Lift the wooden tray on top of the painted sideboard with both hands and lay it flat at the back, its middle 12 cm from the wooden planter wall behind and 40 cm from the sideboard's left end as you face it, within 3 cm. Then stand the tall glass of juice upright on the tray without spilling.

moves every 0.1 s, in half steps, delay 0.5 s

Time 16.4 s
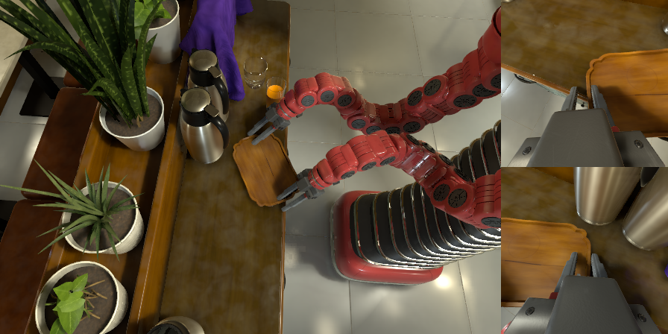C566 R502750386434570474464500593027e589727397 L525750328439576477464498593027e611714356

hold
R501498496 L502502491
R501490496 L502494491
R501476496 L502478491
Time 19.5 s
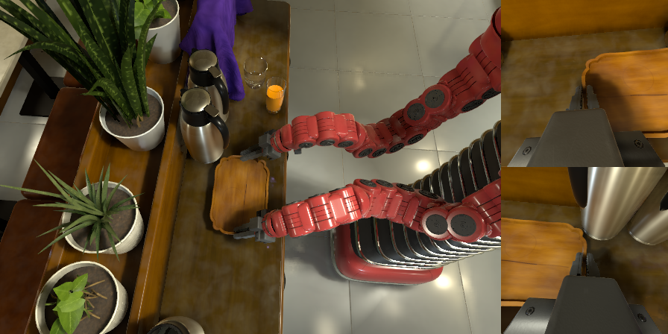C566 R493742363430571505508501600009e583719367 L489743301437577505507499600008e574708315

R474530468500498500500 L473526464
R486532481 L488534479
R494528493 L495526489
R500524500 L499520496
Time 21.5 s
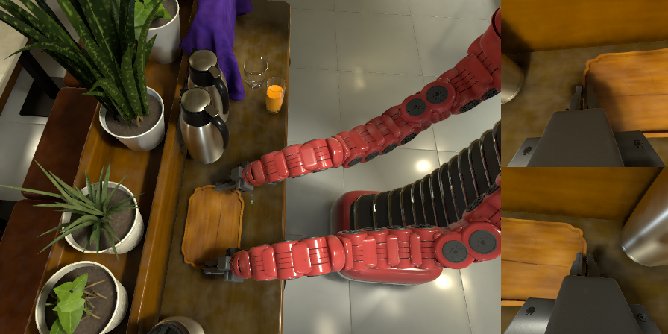C566 R475749342430571505508501600009e570709355 L470750280436577506507498600008e563703284

hold
R502498499
hold
hold
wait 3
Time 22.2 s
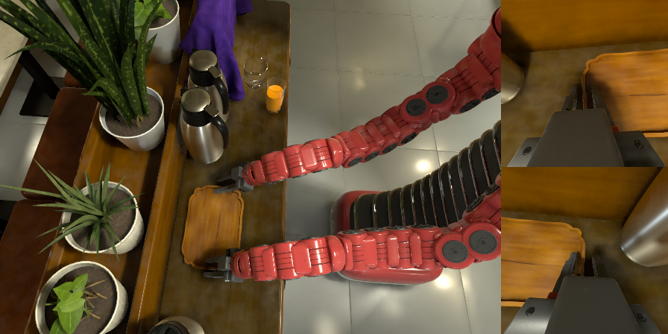C566 R475750343429570506508500600030e570709355 L470749280436577506507498600030e563703283

hold
L501496504498500501500
L501496504496500501500
hold
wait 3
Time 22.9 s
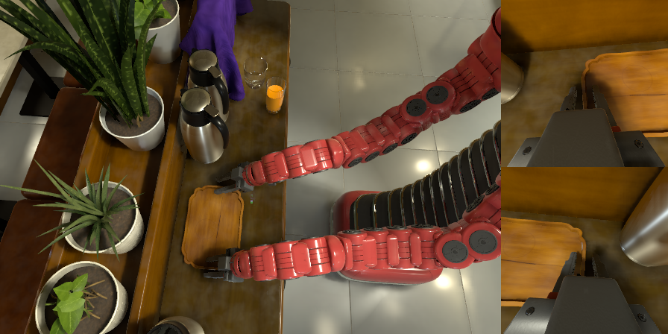C566 R475750343429570506508500600030e570709355 L470749280436577506507498600030e563703283

R504486501 L504490501
R509470504 L506478500
R524444510501504502500 L516456497
R543428521501508504500 L530436497
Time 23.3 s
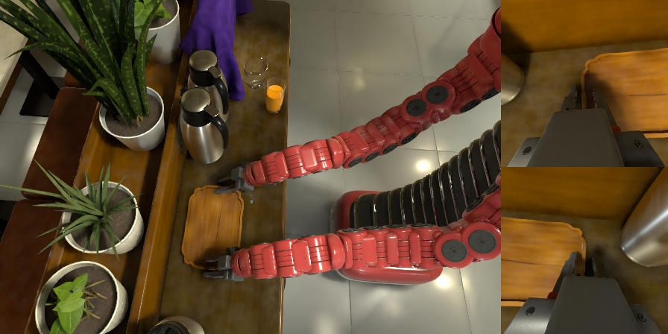C566 R475750343429570506508500600030e570709355 L470749280436577505507499600030e563703284

R575434543506518507500 L555426495
R599450569511528509500 L578424488
R617474595515536510500 L599434482
R620484611518540511514 L608444479
R618492622520544513500 L603458481
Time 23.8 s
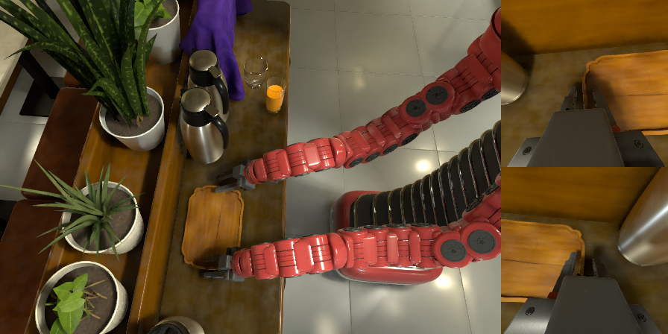C566 R476745343429570506509500600031e571708354 L471746280435576505507500600030e563703285

R612496630521546515536 L589464483
R607496633518548520500 L568476489e517494522
R602500637515548523529 L546482493e511490516
R601498640512548526500 L529490500e506490513
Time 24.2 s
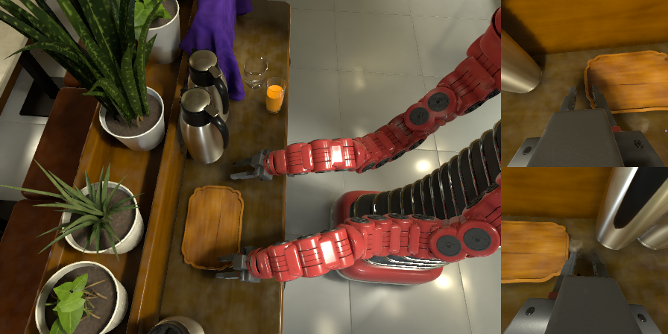C566 R490738353427566519521496598031e581714353 L482735277435576505508500600030e567702291

R600496638508546529500e571560552
R600494636504538528500e577558549 L506496500499500498500
R595492629501530525500e580550539
R588490616499520517500e574538539
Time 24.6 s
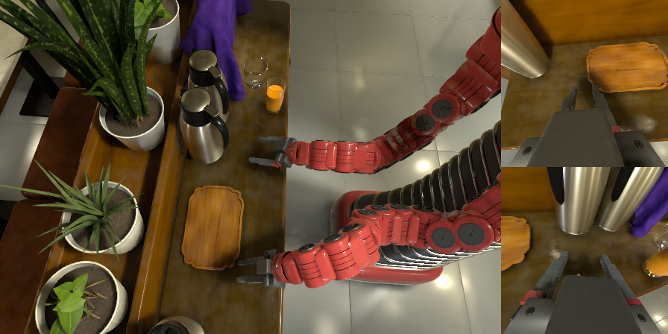C566 R507737372429557541543490589072e593724356 L495729275435576505507500600030e572703296

R577494601499514511500e564526540
R560492576
R543496554
R524496533 L502498501
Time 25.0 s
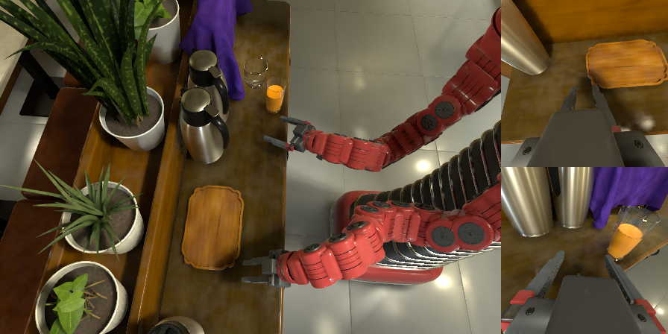C566 R522737392433546558563494578080e604734364 L497729274436576505507500600030e573702298

R513498517
hold
R503498503500500500500
R502498501
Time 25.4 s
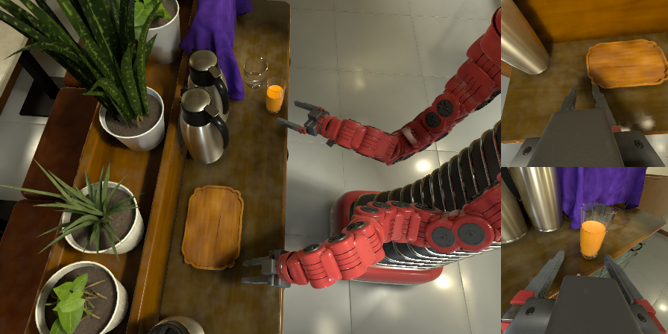C566 R533737407434542562568499573080e615739371 L497729274436577505507500600030e573701297

hold
R501498502
R492500509
R482504518
R464508533
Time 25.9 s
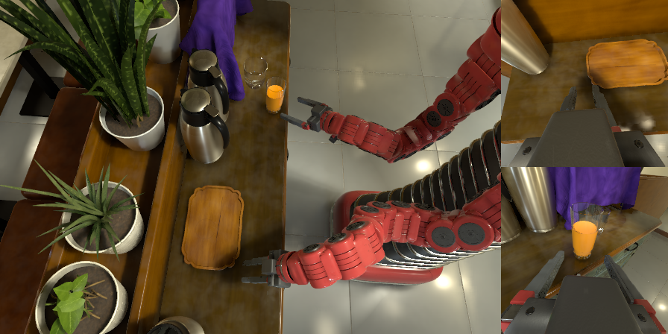C566 R535736410434542562569499573080e617739373 L497729274436577505507500600030e573702298

R449512548498500501500
R441514555
R443510556
R449506548
R460506541
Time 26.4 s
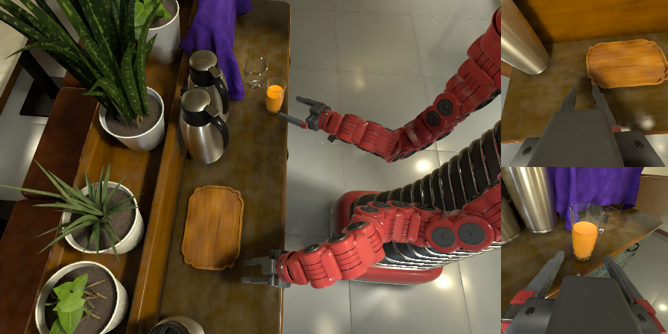C566 R534737411434542562569499573080e617739373 L497729274436577505507500600030e573702298

R471502529
R481498520
R489498512
hold
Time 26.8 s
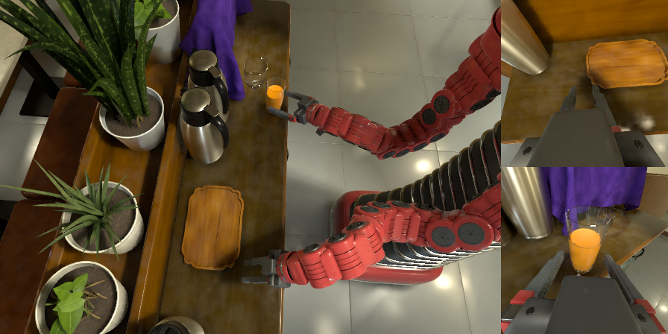C566 R525739419434543562569499573080e611739376 L497729274436577505507500600030e573702298

hold
R502498501501500502460
R502498501501500502460
R502498501500500500460
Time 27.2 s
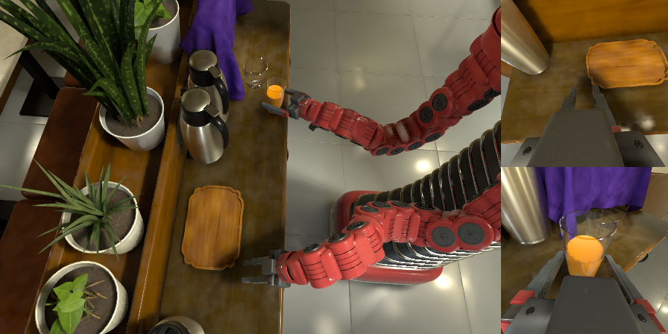C566 R520740423434543562569500573080e606738379 L497729274436577505507500600030e573702298

R502498501500500500460
R502498499500500500460
R502498501500500500490
R502498501500500500490
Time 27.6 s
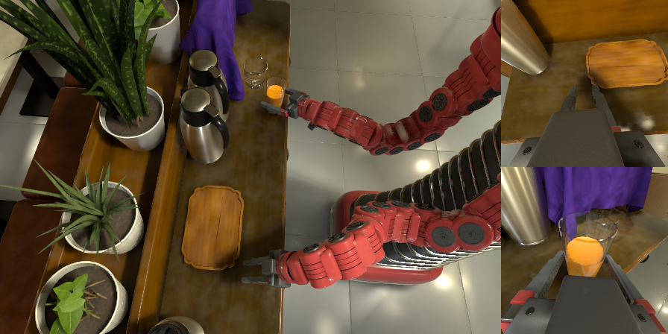C566 R520740424434542562569500573080e606738379 L497729274436577505507500600030e573702298

R502498501500500500490
hold
hold
hold
